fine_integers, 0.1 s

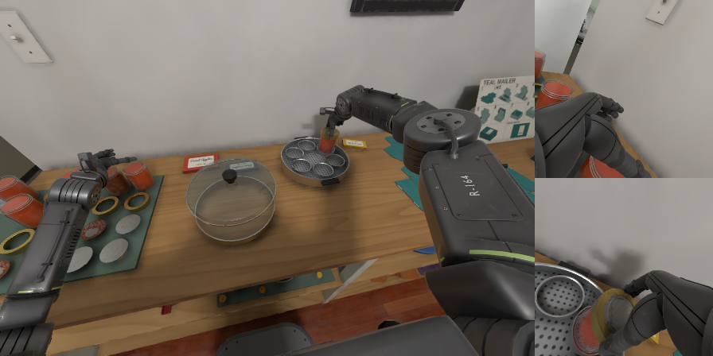R 733 -398 891, 4 -1 -100, 94 -34 4, 69, tips 13 -2 105, 20 80 107, 5 79 106, -9 36 47, -18 35 43. L 677 362 921, 82 -50 -29, -52 -85 0, 81, tips 12 11 103, 18 -89 104, 3 -90 106, -11 -90 102, -24 -88 86. Base. Head -11 45. Camera 134 -16 1281, 69 -13 -71, -19 -98 0
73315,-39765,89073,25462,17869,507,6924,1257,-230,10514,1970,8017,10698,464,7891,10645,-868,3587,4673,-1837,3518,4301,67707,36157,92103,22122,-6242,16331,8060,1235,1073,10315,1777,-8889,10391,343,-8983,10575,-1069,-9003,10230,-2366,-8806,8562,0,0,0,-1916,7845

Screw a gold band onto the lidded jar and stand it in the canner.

73321,-39755,88980,25456,17869,500,6707,1256,-331,10514,1967,8118,10697,468,7901,10644,-893,3518,4708,-1804,3519,4313,67717,36144,92108,22113,-6232,16331,8060,1235,1097,10361,1779,-8925,10367,346,-8995,10574,-1066,-9001,10232,-2359,-8822,8573,-1,4,0,-1912,7845
